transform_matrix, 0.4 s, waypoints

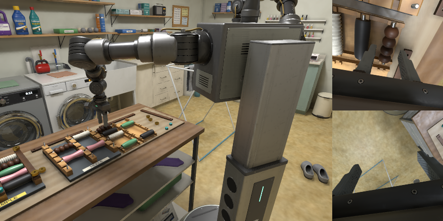R 339 -188 453, 0 0 -100, 0 100 0, 110. L 445 547 71, 0 0 -100, 89 45 0, 44. Base. Camera -610 589 582, 85 -34 -40, -36 -93 1
right matrix: -1.000 0.000 0.002 0.339 0.000 1.000 0.003 -0.188 -0.002 0.003 -1.000 0.453; gripper: 0.110
left matrix: -0.455 0.891 0.002 0.445 0.891 0.455 -0.001 0.547 -0.002 0.001 -1.000 0.071; gripper: 0.044
base: 0.000 0.000 0.000

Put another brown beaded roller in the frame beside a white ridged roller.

right matrix: -1.000 0.000 0.002 0.339 0.000 1.000 0.002 -0.187 -0.002 0.002 -1.000 0.453
left matrix: -0.455 0.891 0.002 0.445 0.891 0.455 -0.001 0.548 -0.002 0.002 -1.000 0.040
